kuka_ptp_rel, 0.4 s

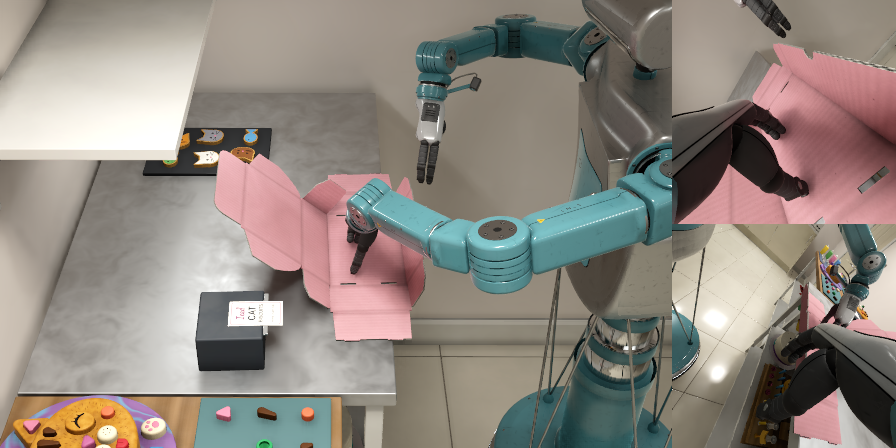R joints 61 61 -53 120 92 -69 -27, 410 -198 940, -1 -4 -100, 22 98 -4, 76, tips 15 2 124, 22 92 125, 5 93 125. L joints 92 27 -98 79 106 -43 -50, 561 43 897, 19 -1 -98, -2 100 -2, 75, tips 11 -2 124, 19 -92 125, 4 -92 125. Torso joints 282. Base. Camera 572 1429 2015, 2 -80 -60, -100 -2 0

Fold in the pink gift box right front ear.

R: PTP_REL {A1 -2.92, A2 -0.84, A3 -1.52, A4 -2.08, A5 -2.45, A6 2.30, A7 -2.50}
R: GRIP(76.1)
L: GRIP(74.0)
